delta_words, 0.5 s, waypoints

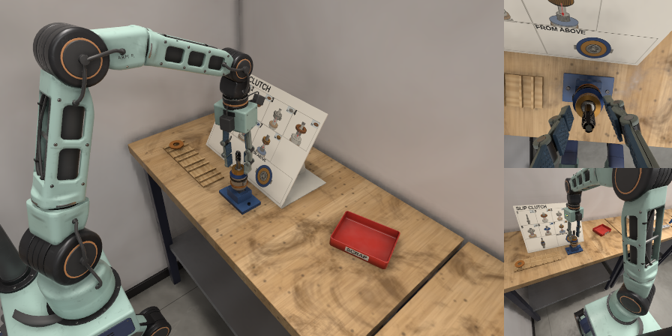R -41 584 777, 0 100 -1, 85 -1 -52, 51. Base. Camera 722, 0 61 79, 100 0 0

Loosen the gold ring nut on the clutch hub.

R down 12 near 1 cw 1 open 1 B500500500
